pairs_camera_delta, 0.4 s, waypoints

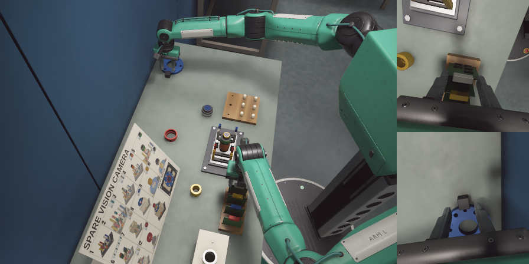R -143 -301 1464, -4 56 83, -98 -19 8, 42. L 145 186 1101, -4 55 83, 98 19 -9, 52. Base. Camera 1115, 3 -55 -83

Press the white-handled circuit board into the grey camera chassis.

R: position x=+0 y=+0 z=+0 | L: position x=+0 y=+0 z=+0 rotation rx=+0.0 ry=+0.3 rz=+0.4 grip=-40 | base forward=+0 left=+0 turn_left=+0.0
